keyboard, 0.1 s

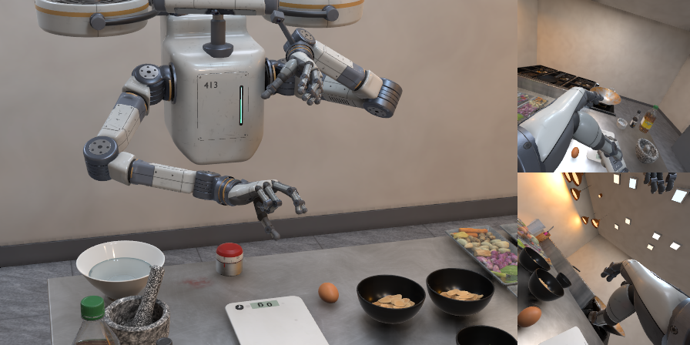R 74 780 1650, 56 54 -63, 57 -80 -19, 72, tips 15 3 124, 24 91 125, 6 90 125, -10 40 66, -21 39 60. L 65 537 1783, -52 50 -69, -67 27 70, 96, tips 15 12 123, 21 -106 124, 4 -106 125, -13 -107 122, -28 -104 102. Camera 1815, 1 38 93, 100 -2 0

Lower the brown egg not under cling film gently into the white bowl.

R> d8 f10 s2 i7 e4 l5
